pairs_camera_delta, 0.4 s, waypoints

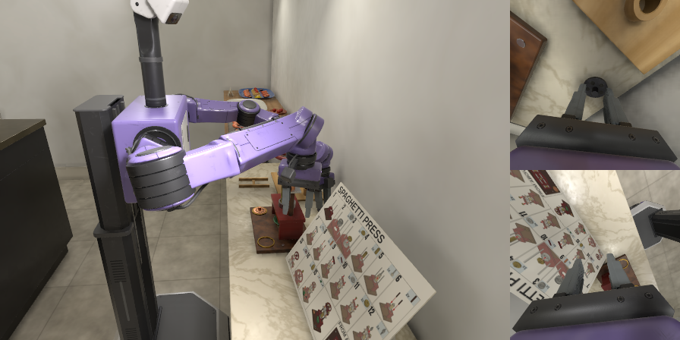R 104 97 787, -2 91 42, -97 -12 22, 44. L 272 135 1270, 11 96 26, 82 -23 53, 34. Base. Camera 673, 1 -91 -41

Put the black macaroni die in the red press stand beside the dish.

R: position x=-1 y=+0 z=+0 | L: position x=+0 y=+6 z=+3 rotation rx=+0.0 ry=+0.0 rz=-0.1
